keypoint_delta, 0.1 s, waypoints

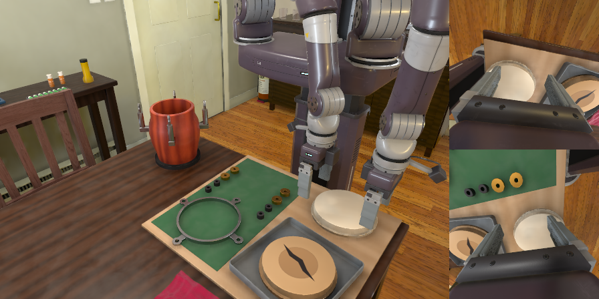R 217 504 667, 0 100 -2, 69 1 72, 92. L 332 507 564, -1 100 1, -66 0 -75, 93. Base. Camera 597, -1 51 86, 100 3 0

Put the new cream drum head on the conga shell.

R519514518502502500498499504 L520513523501501500501500500 B500500500
